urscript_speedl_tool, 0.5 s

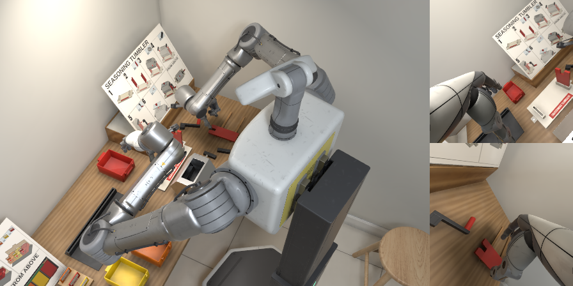R -17 1415 1199, 35 91 -24, 37 10 92, 44, tips 12 9 134, 17 92 136, 7 47 80, -11 43 71. L -255 1216 874, 0 100 0, 78 0 -63, 104, tips 9 10 133, 25 -112 135, 6 -113 135, -11 -113 131. Base. Camera 1499, 0 80 60, 100 0 0

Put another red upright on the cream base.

speedl(in_tool([0.012, 0.015, 0.049, -0.07, -0.14, 0.16]), a=5) # right
rq_move(147) # right
set_thumb([0.000, 0.000, 0.000]) # right
set_index([0.000, 0.000, 0.000]) # right
set_middle([0.000, 0.000, 0.000]) # right
set_ring([0.000, 0.000, 0.000]) # right
speedl(in_tool([0.000, 0.001, 0.000, 0.00, 0.00, 0.00]), a=5) # left
rq_move(0) # left
set_thumb([0.000, 0.000, 0.000]) # left
set_index([0.000, 0.000, 0.000]) # left
set_middle([0.000, 0.000, 0.000]) # left
set_ring([0.000, 0.000, 0.000]) # left
set_base([0.000, 0.000, 0.000])
